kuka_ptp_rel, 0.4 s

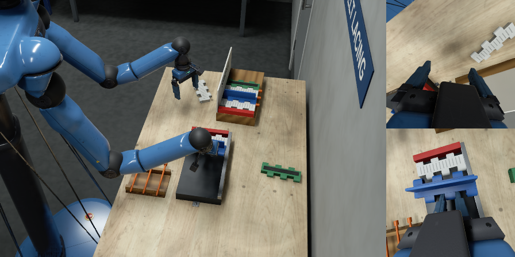R joints 15 17 96 32 -100 -61, 584 -224 942, 31 46 -83, 83 -56 0, 24. L joints -9 33 84 1 -112 122, 617 124 971, 7 -3 -100, 92 39 6, 94. Torso joints 705. Base. Camera 153 -1305 2150, 24 69 -68, 94 -33 -1

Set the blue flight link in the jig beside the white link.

R: PTP_REL {A1 -0.56, A2 -0.54, A3 0.45, A4 0.91, A5 -1.11, A6 -2.29}
R: GRIP(14.2)
L: PTP_REL {A1 0.01, A2 -0.04, A3 0.10, A4 0.01, A5 -0.04, A6 -0.01}
